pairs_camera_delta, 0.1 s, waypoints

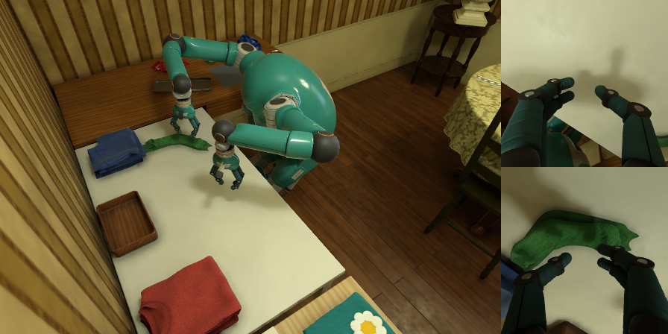R -276 -149 1401, -7 69 72, 98 17 -7, 38, tips 0 -28 145, 12 27 146, -12 27 146. L -81 55 1159, 0 70 72, -96 -20 20, 30, tips 0 24 146, 12 -23 146, -12 -23 147. Base. Camera 958, -1 -71 -71

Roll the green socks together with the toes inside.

R: position x=+37 y=+11 z=+3 rotation rx=+0.0 ry=+6.2 rz=+5.2 grip=-1 thumb thumb_x=+0 thumb_y=+0 thumb_z=+0 index index_x=+0 index_y=+0 index_z=+0 middle middle_x=+0 middle_y=+0 middle_z=+0 | L: position x=+42 y=+30 z=-32 rotation rx=-0.1 ry=-0.2 rz=-0.3 grip=-1 thumb thumb_x=+0 thumb_y=-1 thumb_z=-1 index index_x=+0 index_y=+0 index_z=+0 middle middle_x=+0 middle_y=+0 middle_z=+0 | base forward=+0 left=+1 turn_left=+0.0
